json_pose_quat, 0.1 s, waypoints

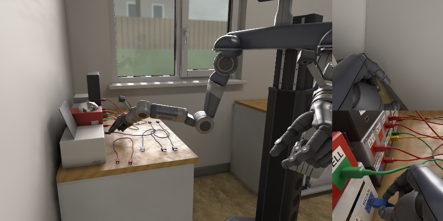R 473 -610 802, 66 -33 -68, -47 -88 -2, 4, tips 14 33 124, 16 59 126, 7 45 62, -10 42 56, -22 42 51. L 525 266 996, 56 -47 -68, -65 -76 -1, 18, tips 15 -24 124, 15 -71 125, 6 -43 74, -10 -40 66, -21 -39 60. Base. Camera 934 437 1175, -60 -76 -23, -79 62 0
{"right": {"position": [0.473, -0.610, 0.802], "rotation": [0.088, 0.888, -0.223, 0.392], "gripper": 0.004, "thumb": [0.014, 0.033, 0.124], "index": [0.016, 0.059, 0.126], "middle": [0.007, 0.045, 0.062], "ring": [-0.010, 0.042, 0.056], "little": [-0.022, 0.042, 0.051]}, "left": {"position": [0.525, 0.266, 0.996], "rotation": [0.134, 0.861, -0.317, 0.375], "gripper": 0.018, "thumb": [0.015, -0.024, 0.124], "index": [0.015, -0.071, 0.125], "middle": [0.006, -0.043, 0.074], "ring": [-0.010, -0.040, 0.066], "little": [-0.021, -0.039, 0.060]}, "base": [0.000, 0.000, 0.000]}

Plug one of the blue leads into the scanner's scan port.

{"right": {"position": [0.480, -0.610, 0.801], "rotation": [0.058, 0.882, -0.248, 0.396], "gripper": 0.000, "thumb": [0.019, 0.061, 0.112], "index": [0.022, 0.030, 0.112], "little": [-0.021, 0.042, 0.051]}, "left": {"position": [0.526, 0.266, 0.995], "gripper": 0.019, "middle": [0.006, -0.044, 0.074], "ring": [-0.010, -0.040, 0.065]}, "base": [0.000, 0.000, 0.001]}
